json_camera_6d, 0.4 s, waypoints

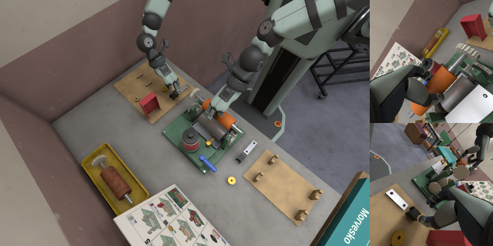R -54 -153 773, 3 43 90, 69 64 -33, 30, tips 13 18 105, 19 60 105, 6 61 105, -8 34 55. L 108 -40 620, 5 42 90, 73 -64 26, 35, tips 13 -17 105, 19 -65 105, 5 -65 105, -8 -36 47. Base. Camera 715, -5 -43 -90
{"right": {"position": [-0.054, -0.153, 0.773], "rotation": [0.721, -0.634, 0.280, 0.692, 0.643, -0.329], "gripper": 0.030, "thumb": [0.013, 0.018, 0.105], "index": [0.019, 0.060, 0.105], "middle": [0.006, 0.061, 0.105], "ring": [-0.008, 0.034, 0.055]}, "left": {"position": [0.108, -0.040, 0.620], "rotation": [-0.685, -0.645, 0.337, 0.727, -0.636, 0.260], "gripper": 0.035, "thumb": [0.013, -0.017, 0.105], "index": [0.019, -0.065, 0.105], "middle": [0.005, -0.065, 0.105], "ring": [-0.008, -0.036, 0.047]}, "base": [0.000, 0.000, 0.000]}

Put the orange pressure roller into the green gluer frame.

{"right": {"position": [-0.053, -0.152, 0.773], "rotation": [0.719, -0.633, 0.287, 0.694, 0.642, -0.325], "gripper": 0.029, "thumb": [0.013, 0.018, 0.105], "index": [0.019, 0.060, 0.105], "middle": [0.006, 0.061, 0.105], "ring": [-0.008, 0.034, 0.055]}, "left": {"position": [0.101, -0.038, 0.639], "rotation": [-0.685, -0.648, 0.333, 0.728, -0.629, 0.274], "gripper": 0.021, "thumb": [0.016, -0.048, 0.094], "index": [0.019, -0.049, 0.102], "middle": [0.005, -0.050, 0.101], "ring": [-0.008, -0.035, 0.047]}, "base": [0.000, 0.000, 0.000]}
